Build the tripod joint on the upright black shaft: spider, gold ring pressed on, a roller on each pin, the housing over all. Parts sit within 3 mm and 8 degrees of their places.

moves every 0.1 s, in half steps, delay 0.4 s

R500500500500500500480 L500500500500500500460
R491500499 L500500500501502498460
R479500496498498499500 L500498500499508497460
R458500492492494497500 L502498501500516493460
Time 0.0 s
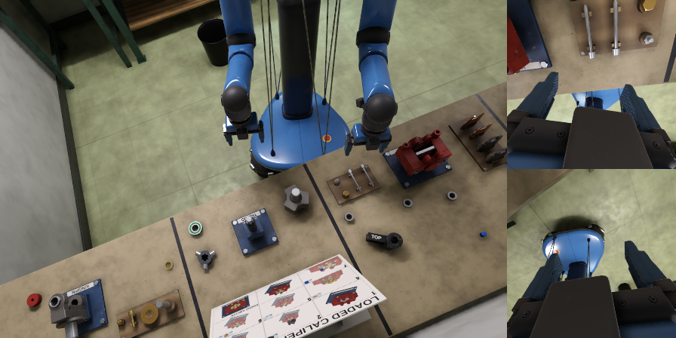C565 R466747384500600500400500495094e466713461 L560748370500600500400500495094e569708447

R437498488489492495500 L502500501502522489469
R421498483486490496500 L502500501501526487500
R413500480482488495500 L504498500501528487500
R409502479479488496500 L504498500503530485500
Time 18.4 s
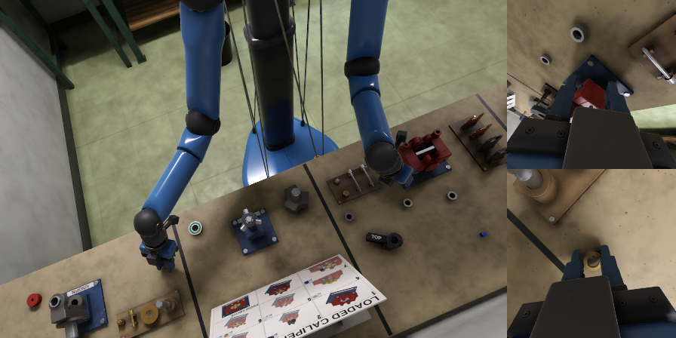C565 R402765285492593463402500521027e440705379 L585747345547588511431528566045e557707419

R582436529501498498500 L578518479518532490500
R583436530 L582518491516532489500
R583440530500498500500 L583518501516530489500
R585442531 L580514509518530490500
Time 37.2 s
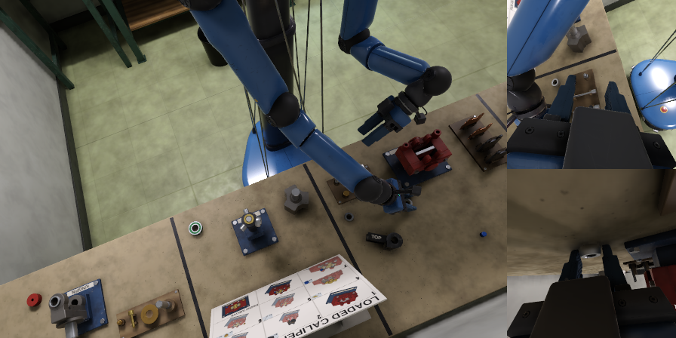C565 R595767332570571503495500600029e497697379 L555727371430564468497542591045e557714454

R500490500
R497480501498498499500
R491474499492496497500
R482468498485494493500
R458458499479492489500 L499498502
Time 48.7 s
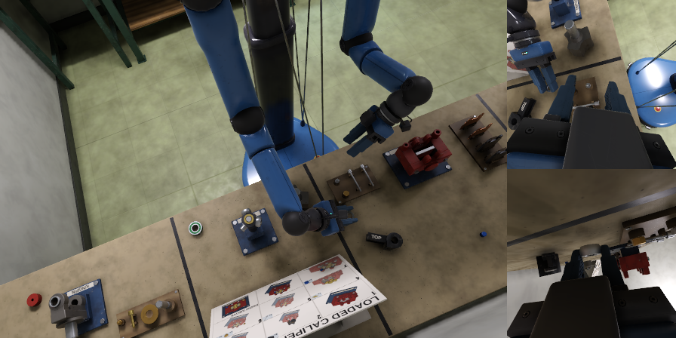C565 R548762322576561524477491597028e472706379 L542729362437573472496533594045e558714450

R463458462526524500500 L424512451516492486500
R458456461527524498500 L426516453516490486500
R452456460528524497500 L433520460517490485500
R446456458528524497500 L443520466517492485500
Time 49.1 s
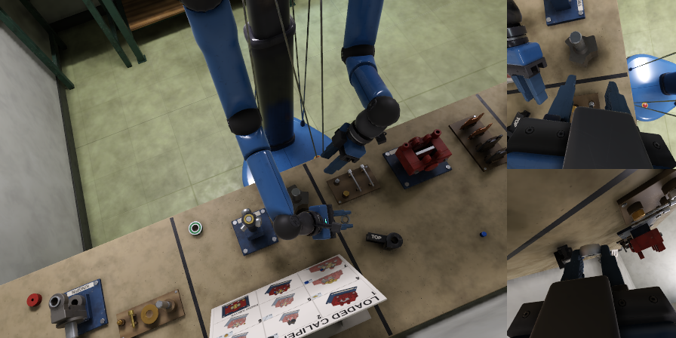C565 R544757318579558521493474596028e470706378 L528731352447582479493520598045e557712436

R442456458527522496500 L465516477512494489500
R439458458525522495500 L485510490506496494500
R434462462526522493500 L497506498503498499500
R428464464526522493500
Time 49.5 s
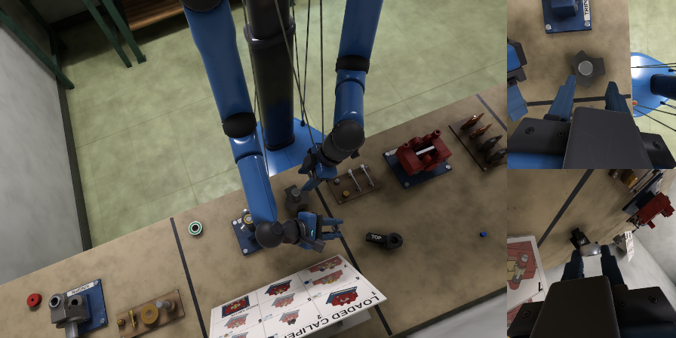C565 R535747309583554518511454588028e466705375 L511735341457590488488508599045e550708421

R424470466527520491500 L501498503500500500500
R420474470528520490500
R415482474528520490500 L498500499
R413490480528518487500
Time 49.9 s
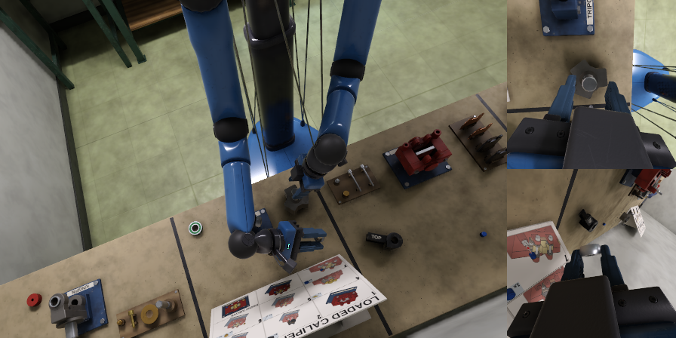C565 R521738299587547513523437574028e461703370 L504738337464593494484500599045e546705415

R412496489527516484500
R412504496527516484500
R414510504527514484500
R416514513528512482500
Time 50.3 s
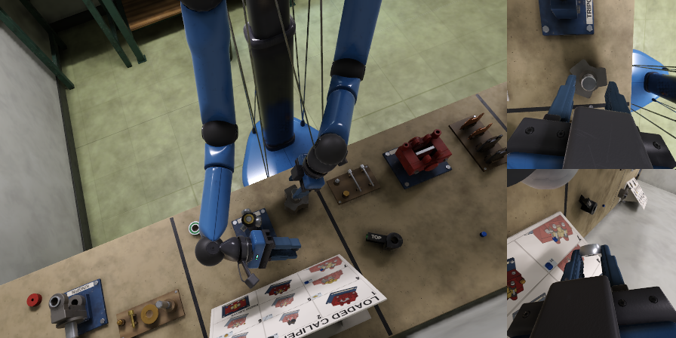C565 R501731291593537507529419551028e453700366 L504738337464593494484500599045e546705415

R423516520527510480500
R433516526526508478500
R450512534523506479500
R464504534521502482500
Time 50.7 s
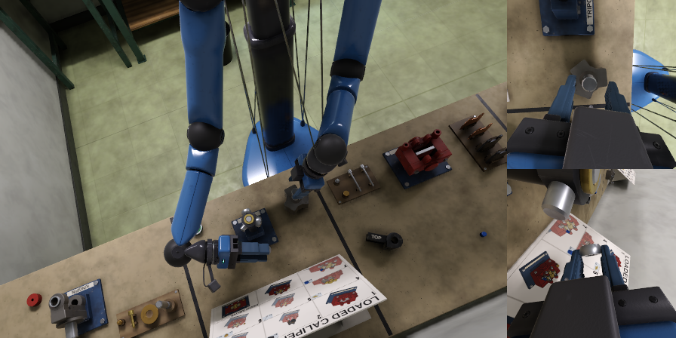C565 R481732290597524502523407529028e444697363 L504738337464593494484500599045e546705415

R481498526516500486500
R494496517508500491500
R498498511503500495500
R500498504
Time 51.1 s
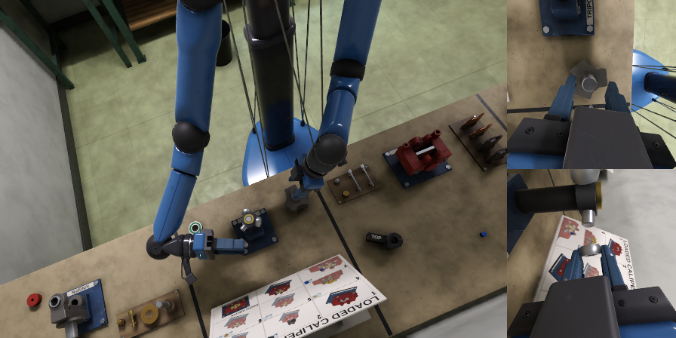C565 R467735294599510499510401510028e435694362 L504738337464593494484500599045e546705415

hold
hold
hold
R506500506 L497516501
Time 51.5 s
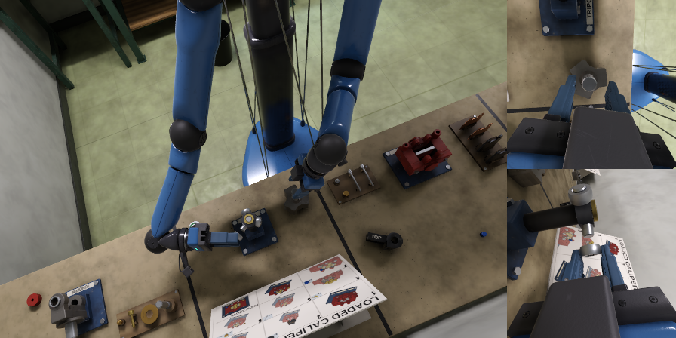C565 R463735299600500499500400500028e433695363 L504738337464593494484500599045e546705415

R510498514501500498500 L494532498
R513498518 L496540500
R516498520 L500540500
R518500521 L500540500
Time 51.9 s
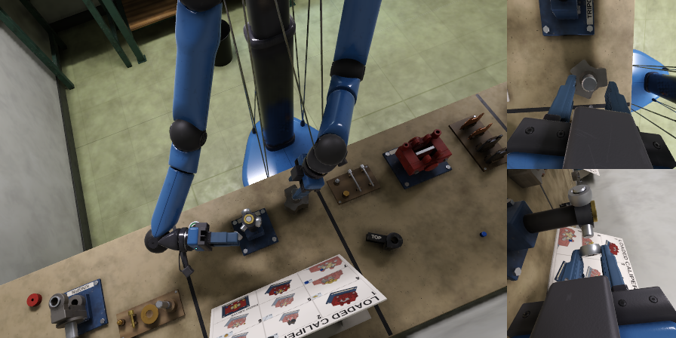C565 R463735299600500499500400500028e433695363 L504739337464593494484500599045e546705415

R516500520 L500538500
R510498511 L502524501
hold
hold
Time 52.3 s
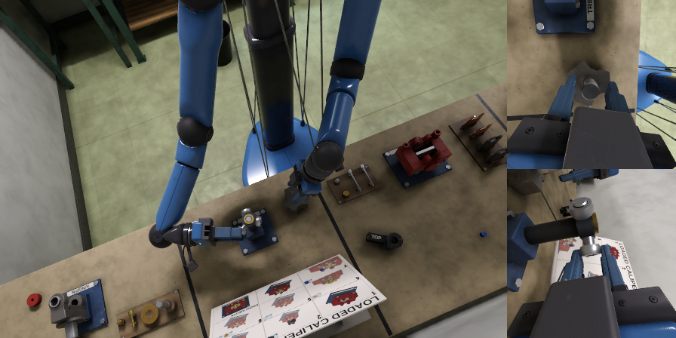C565 R467735303600500499500400500028e437700369 L503748337464593494484500599045e546705416

hold
hold
hold
hold
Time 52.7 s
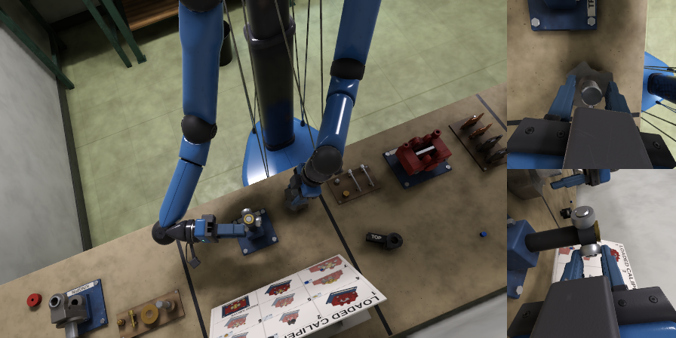C565 R468735305600500498500400500028e439702373 L503752337464593495484500599045e546705416

L501498503
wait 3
R502498504500498500517 L502498501500500500460
L502498501500500500460
L502498501500500500460
R502498504500500500500
hold
